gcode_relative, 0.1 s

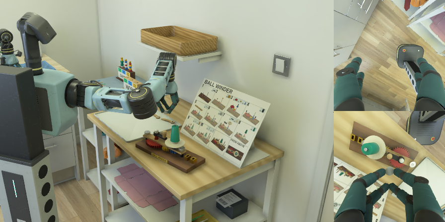R 292 -487 1007, 1 0 -100, 0 100 0, 14, tips 18 -15 132, 19 16 131, -19 6 131, -19 -8 131. L 302 370 1046, 0 0 -100, 0 -100 0, 112, tips 19 66 131, 19 -66 131, -19 -66 131, -19 66 131. Base. Camera -1065 -976 1620, 86 31 -40, 34 -94 0

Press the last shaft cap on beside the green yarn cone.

T1 G91 G1 X-6.8 Y-11.4 Z0.0 A0.4 B0.3 C-0.1 S0.1
